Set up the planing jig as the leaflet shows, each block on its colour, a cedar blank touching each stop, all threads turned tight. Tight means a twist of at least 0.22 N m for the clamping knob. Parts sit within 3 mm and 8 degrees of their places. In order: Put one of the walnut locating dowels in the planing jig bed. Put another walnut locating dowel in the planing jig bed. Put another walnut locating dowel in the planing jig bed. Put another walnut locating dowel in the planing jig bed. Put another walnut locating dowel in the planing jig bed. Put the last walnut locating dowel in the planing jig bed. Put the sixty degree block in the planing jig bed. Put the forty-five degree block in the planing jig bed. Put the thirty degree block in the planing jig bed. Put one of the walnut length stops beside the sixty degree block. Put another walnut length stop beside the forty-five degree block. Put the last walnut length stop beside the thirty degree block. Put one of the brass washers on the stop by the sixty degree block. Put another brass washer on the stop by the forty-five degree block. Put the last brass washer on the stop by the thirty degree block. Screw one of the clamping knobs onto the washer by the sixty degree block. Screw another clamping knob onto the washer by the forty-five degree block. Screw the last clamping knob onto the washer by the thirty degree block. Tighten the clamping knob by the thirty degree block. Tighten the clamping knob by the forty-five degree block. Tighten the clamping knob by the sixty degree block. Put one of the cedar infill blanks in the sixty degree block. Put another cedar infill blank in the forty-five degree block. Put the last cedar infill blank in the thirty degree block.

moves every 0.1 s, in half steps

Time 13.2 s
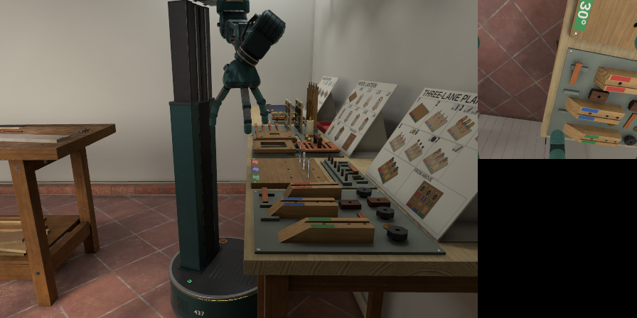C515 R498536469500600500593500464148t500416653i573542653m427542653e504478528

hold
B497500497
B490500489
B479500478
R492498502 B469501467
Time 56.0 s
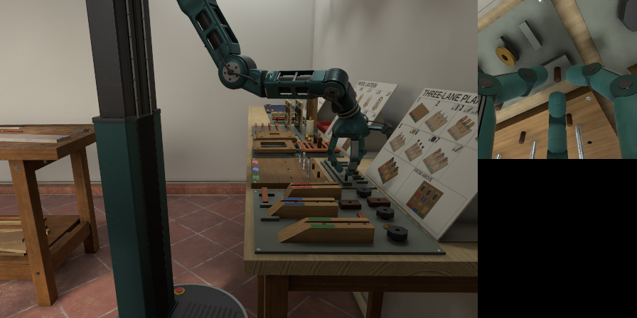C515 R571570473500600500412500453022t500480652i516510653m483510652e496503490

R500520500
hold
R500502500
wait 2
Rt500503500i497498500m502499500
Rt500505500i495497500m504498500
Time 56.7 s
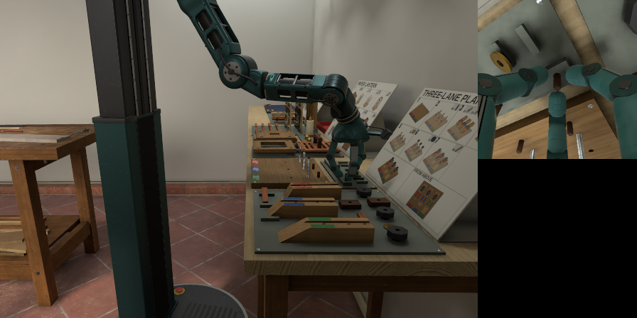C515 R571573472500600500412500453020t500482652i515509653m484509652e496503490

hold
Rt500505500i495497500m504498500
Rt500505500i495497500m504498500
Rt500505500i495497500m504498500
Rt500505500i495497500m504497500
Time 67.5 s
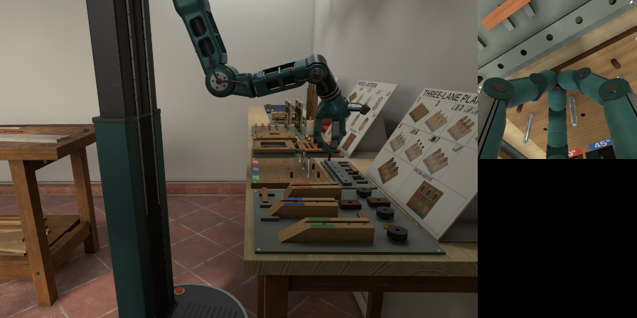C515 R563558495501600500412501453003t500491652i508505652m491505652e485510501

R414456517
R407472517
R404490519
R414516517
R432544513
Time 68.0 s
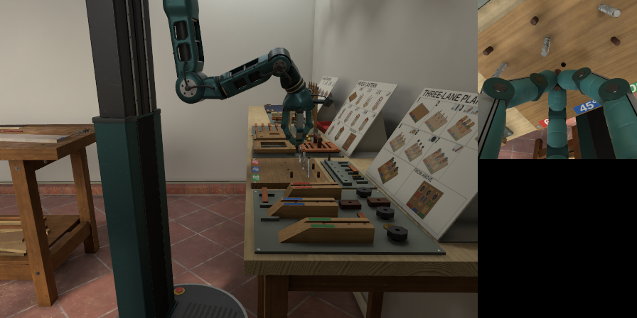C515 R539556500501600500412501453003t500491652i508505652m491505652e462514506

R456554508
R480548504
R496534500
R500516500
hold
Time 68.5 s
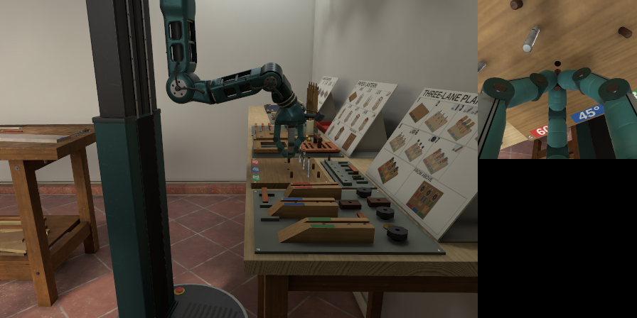C515 R535565500500600500412500453003t500491652i508505652m491505652e455514508

hold
hold
R498508501
R496518502
R498520501
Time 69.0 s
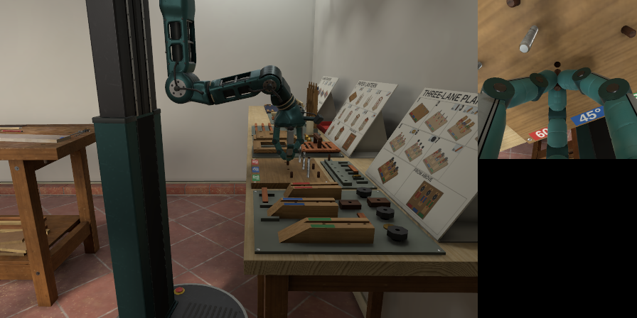C515 R534567501500600500412500453003t500491652i508505652m491505652e454514508

R500516500
R500512500
R500510500
R500508500
R500508500
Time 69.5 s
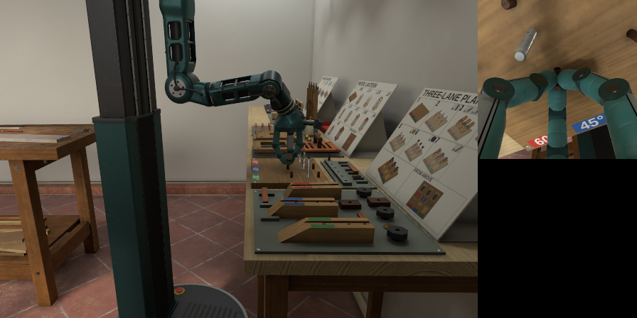C515 R534571501500600500412500453003t500491652i508505652m491505652e454514508

R500510500
R500512500
R500512500
R498510501
hold
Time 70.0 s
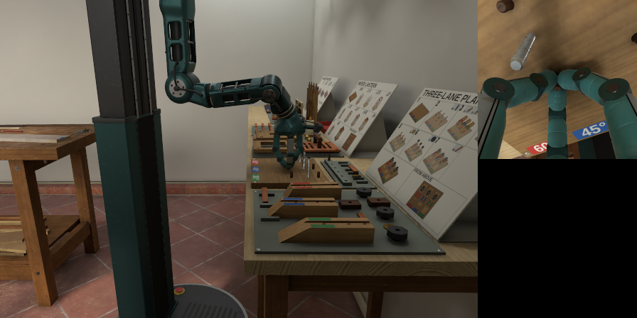C515 R534573501500600500412500453003t500491652i508505652m491505652e454514508

R498502501
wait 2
Rt500505498i494496497m507495496
Rt500501500i499500500m501500500
Rt500499500i501500500m499500500
Rt500499500i501501500m499501500
Rt500498499i502501499m498501499
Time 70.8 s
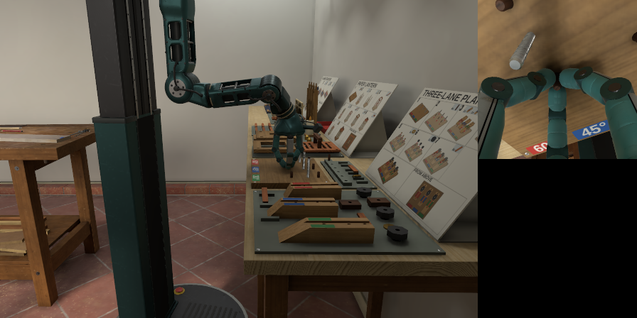C515 R534573501500600500412500453007t500488653i510506653m490506653e454514508

Rt500498499i502501499m497502499
Rt500492499i507504499m493504500
Rt500492500i506504500
Ri505503501
Rt500498500
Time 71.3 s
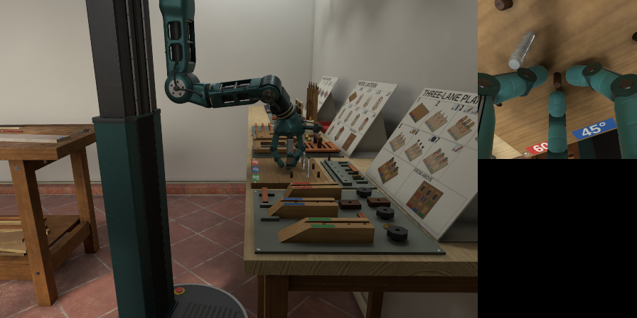C515 R534573501500600500412500453023t500480652i517510652m483510653e454514508

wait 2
R502490499
R502472499t500500501
R506452504
R518436512
R536438524
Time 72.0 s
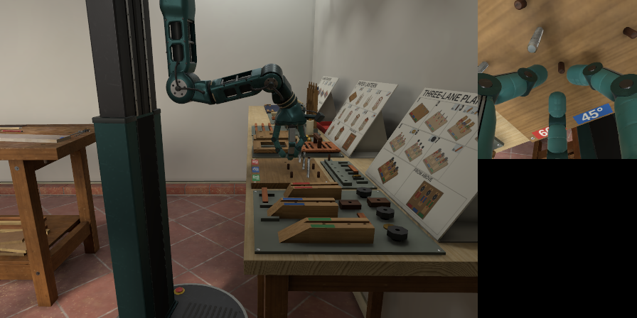C515 R536564502500600500411500453023t500480653i517510652m483510653e456514507

R559454536
R572474543
R579492549
R582506550
R579514549
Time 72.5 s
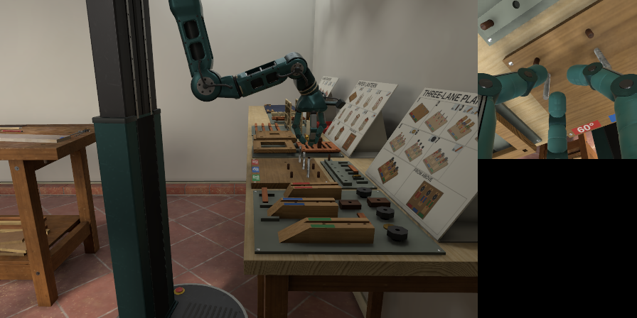C515 R555558514499600500412499453023t500480653i517510652m483510653e475512507

R573518545
R567522541
R555522533
R541516524
R523510514
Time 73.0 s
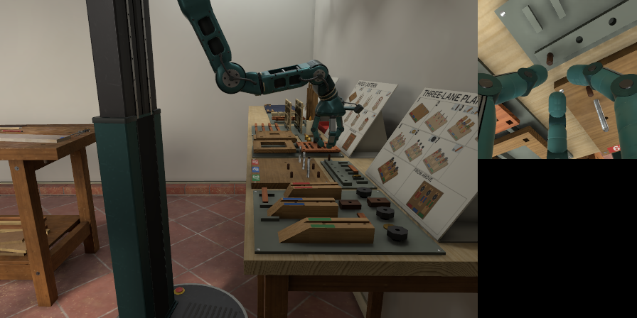C515 R572563524499600500412499453023t500480653i517510652m483510653e491507510

R509504507
hold
hold
hold
R501516497
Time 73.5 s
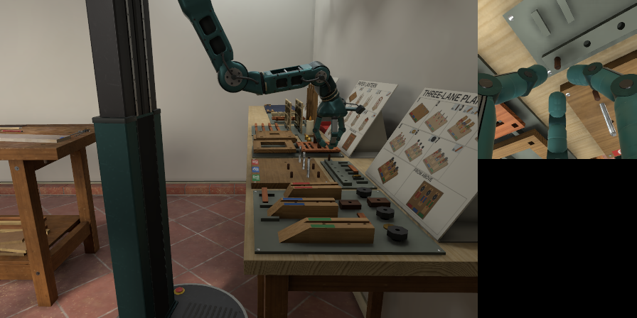C515 R573563525500600500412500453023t500480653i517510652m483510653e492507511

R501530497
R499534498
R500532500
R500526500
R500518500
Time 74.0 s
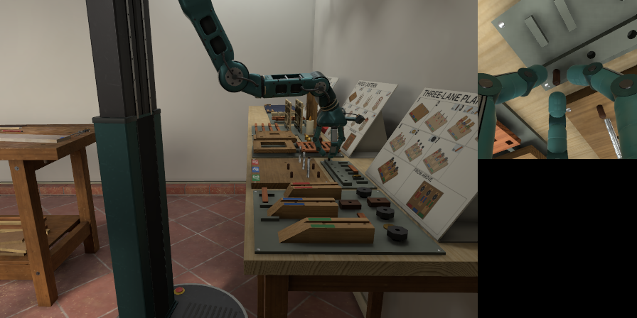C515 R573572525500600500412500453023t500480653i517510652m483510653e492507511

hold
R500502500
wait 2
Rt500504500i498499500m503498500
Rt500506500i496497500m505497500
Rt500506500
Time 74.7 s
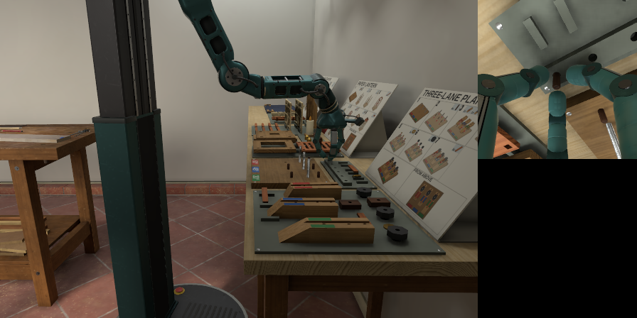C515 R573573525500600500412500453019t500483653i516509653m485509653e492507511

Rt500506500i495497500m505497500
Rt500506500i495497500m505497500
Rt500506500i495497500m505497500
Rt500506500i495497500m505497500
Rt500503498i497498498m503498498
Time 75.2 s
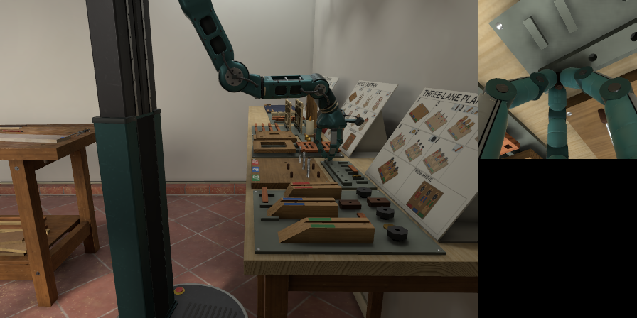C515 R573573525500600500412500453005t500491654i510506654m490506654e492507511

Rt500506496i492495495m508495495
Rt500510493i487493491m513492490
Rt500511494i486492491m515492491
Rm514492491
hold
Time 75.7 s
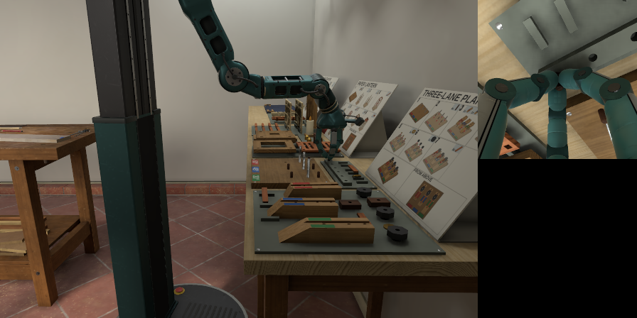C515 R573573525500600500412500453003t500492652i509505652m491505652e492507511

hold
R500488500
R499476498
R491462499
R478450499
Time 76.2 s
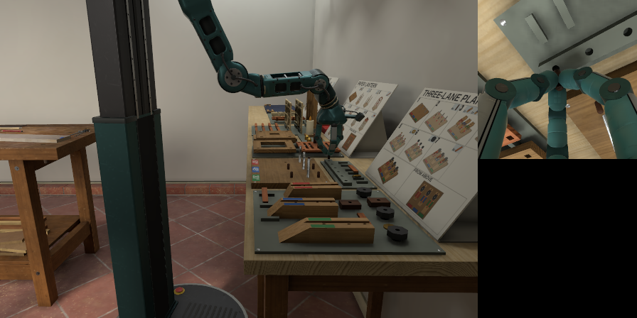C515 R572568525500600500411500453003t500492652i509505652m491505652e491507510

R455444495
R432442494
R416450492
R409464490
R405482490
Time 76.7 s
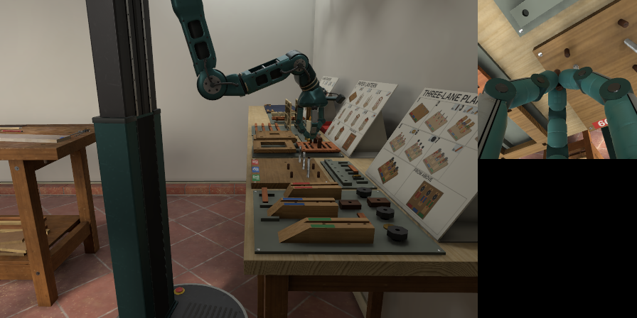C515 R554554523501600500412501453003t500492652i509505652m491505652e474513509

R405500490
R421530492
R444552495
R471554497
R488542498
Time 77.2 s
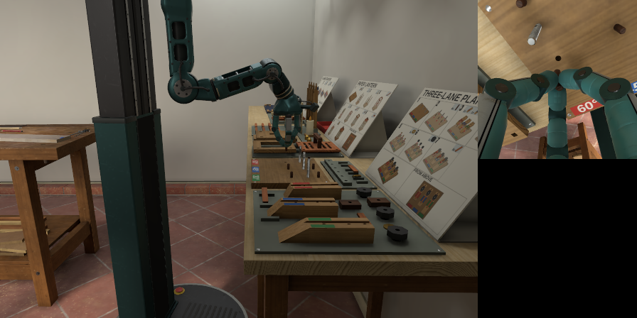C515 R535562521500600500412500453003t500492652i509505652m491505652e455514507

R497524499
R500508500
hold
hold
R502498504493500505500
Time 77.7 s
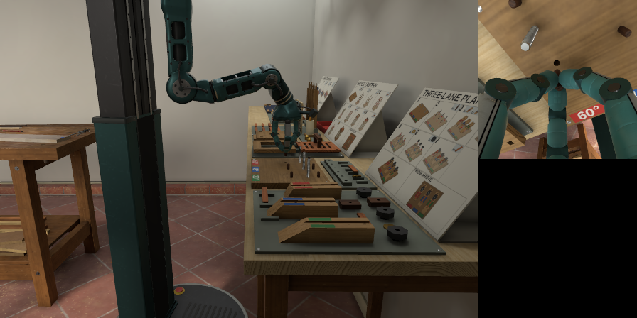C515 R535565521500600500412500453003t500492652i509505652m491505652e454514507

R504500505487500510500
R504510505490500508500
R503518501
R500518500
R497514499
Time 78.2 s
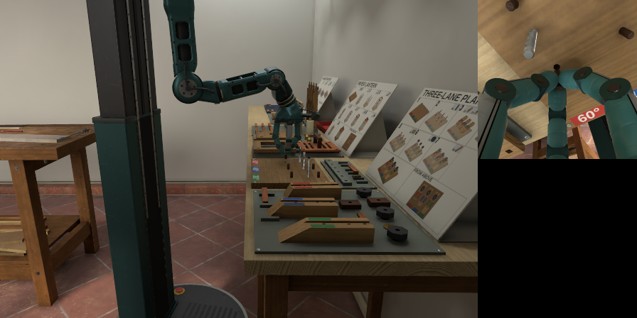C515 R536568521495600494412492454003t500492652i509505652m491505652e458514507

R497512499t500509495i486493491m514493491
R500512500
R501510502
R501508502
R500510500
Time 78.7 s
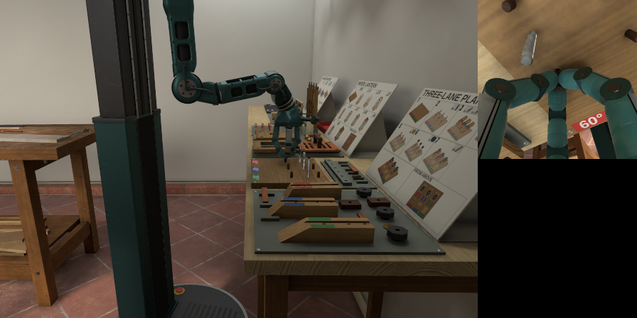C515 R535571521495600494412493454003t500492652i509505652m491505652e457514507

R499510498i486493491m514493491
R500510500i486493491m514493491
R500510500i486493492m515493492
R500506500i486493492m514493492
Ri486493492m514493492
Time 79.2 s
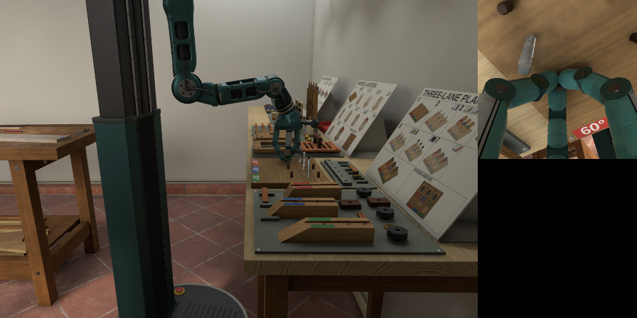C515 R535573521495600494412493454003t500492652i509505652m491505652e457514507

Ri486493491m515493491
Ri486493491m515493491
Rt500507497i489495494m511495494
Rt500502499i496498498m504498498
Rt500499500i501500500m499500500
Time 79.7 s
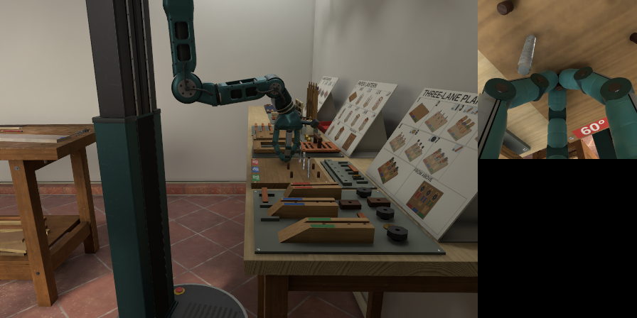C515 R535573521495600494412493454004t500491652i510506652m491505652e457514507

Rt500499500i501501500m499501500
Rt500498500i501501500m499501500
Rt500498500i502501500m498501500
Rt500493500i505503500m495503500
Rt500488500i510506500m491505500
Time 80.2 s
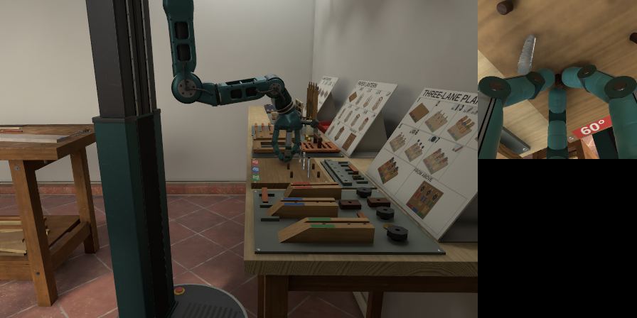C515 R535573521495600494412493454014t500486652i514508652m487508653e457514507

Rt500484500i513508500m487507500
Rt500482500i516509500m485509500
Rt500482500i517510500m483510500
Rt500482500i517510500m483510500
Rt500486500i513507500m487508500
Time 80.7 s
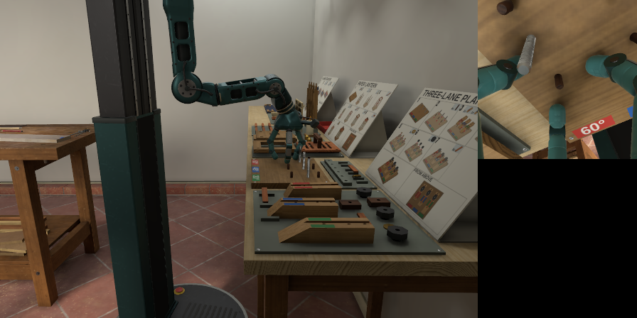C515 R535573521495600494412493454066t500459653i536521652m465520653e457514507

Ri507504500
hold
Rt500498500
Rt500499500
hold
R500498500
R500480500
R499458498
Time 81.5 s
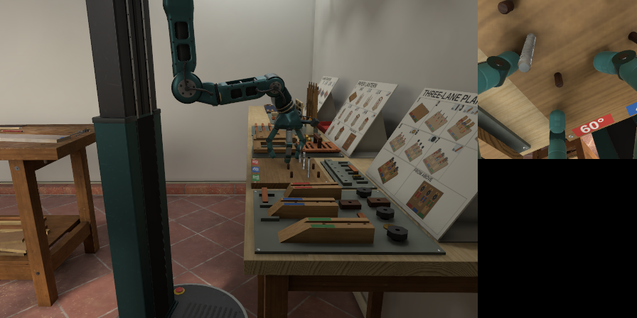C515 R535572521495600494412493454078t500453653i541523652m459523653e457514507

R500434494
R503418486502498499500
R505412472
R506412458
R509420444502500499500
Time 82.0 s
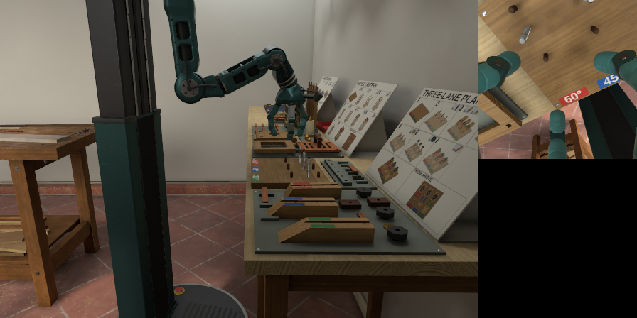C515 R536550515496600495412494453078t500453653i541523652m459523653e461514507

R511432428
R515448416500498500500
R516462409500498500500
R516476404502500499500
R515490402
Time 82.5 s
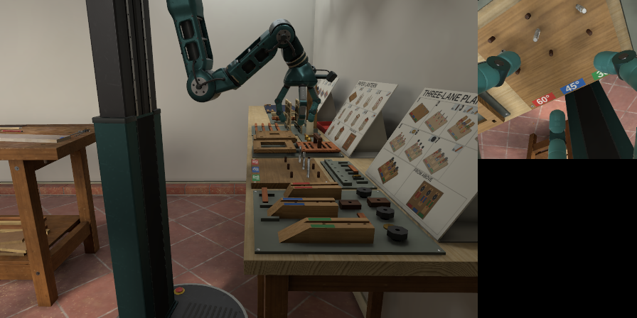C515 R540537492498600497412497452078t500453653i541523652m459523653e472513503

R515502401500498500500
R515514402500498500500
R515528407502500499500
R515542411501500497500
R512556419
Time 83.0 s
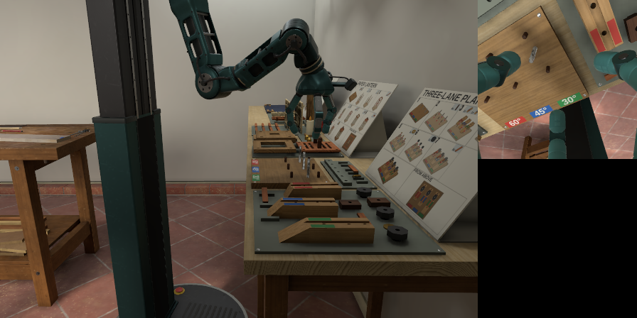C515 R545542466499600499413498451078t500453653i541523652m459523653e480510492

R509566429499498498500
R508572447
R507574465501500497500
R503564481
R501546493
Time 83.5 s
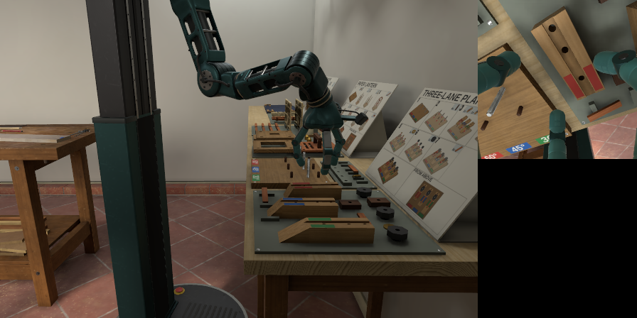C515 R547561453500600501413500451078t500453653i541523652m459523653e481508487

R500524500
hold
hold
hold
R499514498500498500500
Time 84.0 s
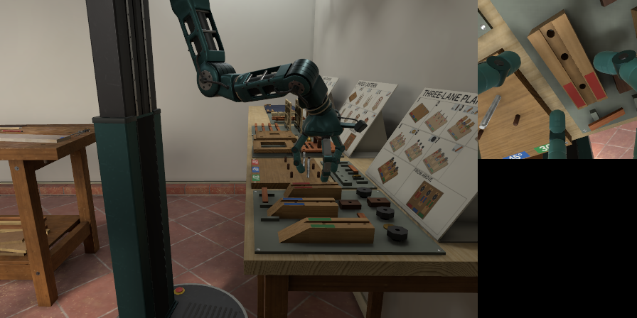C515 R547564453500600500413500451078t500453653i541523652m459523653e481508487

R499528498
R500534500
R502532499
R500526500
R500518500
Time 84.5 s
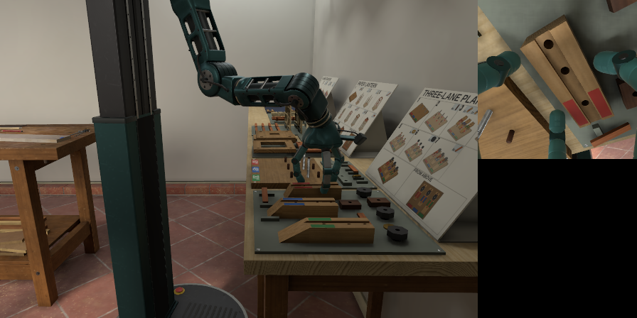C515 R547572453500600500414500450078t500453653i541523652m459523653e482508486

hold
R500502500
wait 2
Rt500505500i496498500m504497500
hold
Rt500505500i496498500
